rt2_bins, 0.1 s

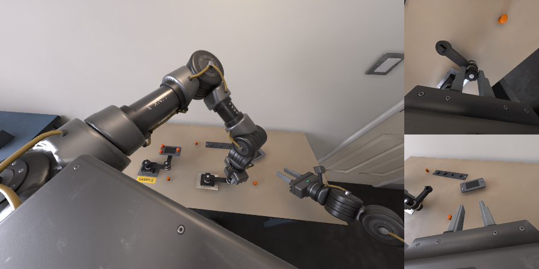R 498 -198 112, 53 62 -57, 77 -64 1, 34. L 387 7 84, -1 0 -100, -70 -71 0, 28. Head 25 52. Camera 118 32 701, 56 27 -78, 43 -90 0

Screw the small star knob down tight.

0 128 128 128 128 128 128 177 128 128 128 128 128 87 205 128 128
